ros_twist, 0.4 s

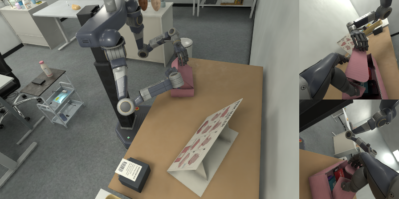R 373 -90 923, 22 52 -83, -62 73 29, 63, tips 15 7 124, 21 86 126, 4 85 125, -12 86 122, -28 88 109. L 403 68 935, 14 -44 -89, -34 82 -46, 96, tips 15 9 123, 21 -97 127, 3 -106 126, -13 -106 121, -28 -104 103. Base. Camera 478 -989 1694, -22 66 -72, 98 18 -13

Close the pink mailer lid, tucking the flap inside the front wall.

right_twist: {linear: {x: -0.027, y: -0.005, z: -0.051}, angular: {x: 0.02, y: -0.18, z: 0.03}}
right_gripper: {position: 0.059}
right_thumb: {thumb_x: 0.001, thumb_y: 0.002, thumb_z: 0.002}
right_index: {index_x: 0.000, index_y: 0.000, index_z: 0.000}
right_middle: {middle_x: 0.002, middle_y: 0.002, middle_z: 0.003}
right_ring: {ring_x: 0.000, ring_y: 0.000, ring_z: 0.000}
right_little: {little_x: 0.000, little_y: 0.000, little_z: 0.000}
left_twist: {linear: {x: -0.025, y: 0.007, z: -0.038}, angular: {x: -0.17, y: -0.15, z: 0.05}}
left_gripper: {position: 0.092}
left_thumb: {thumb_x: 0.000, thumb_y: 0.000, thumb_z: 0.000}
left_index: {index_x: -0.001, index_y: -0.003, index_z: -0.001}
left_middle: {middle_x: 0.000, middle_y: 0.000, middle_z: 0.000}
left_ring: {ring_x: 0.000, ring_y: 0.000, ring_z: 0.000}
left_little: {little_x: 0.000, little_y: 0.000, little_z: 0.000}
cmd_vel: {linear: {x: 0.000, y: 0.000}, angular: {z: 0.000}}
